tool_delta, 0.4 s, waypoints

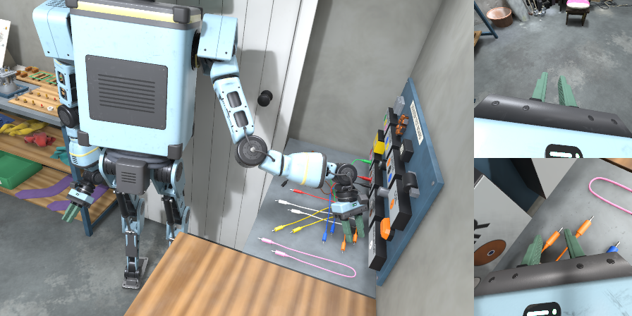R 472 782 729, 29 79 -53, -88 0 -48, 43. L -606 1094 994, -33 55 -77, -84 19 50, 22. Base. Camera 1598, 6 58 82, 99 -11 0

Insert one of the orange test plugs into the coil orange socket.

R499500500500499500460 L500500500 B500500500
